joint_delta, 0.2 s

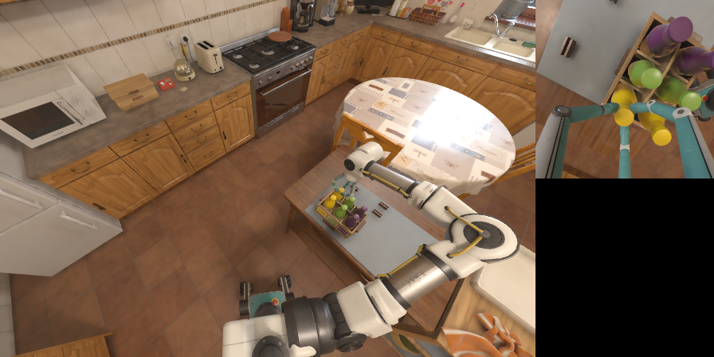R joints -19 127 19 106 120 -71 -99, 537 -446 169, 0 2 -100, -56 83 1, 19, tips 0 -16 198, 12 8 198, -14 8 199. Torso joints 269. Base. Camera 141 -19 981, 54 -6 -84, -13 -99 -1

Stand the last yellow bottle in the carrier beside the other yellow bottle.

R498499498502498504502485t500515495i482490492m520486491 B500500500
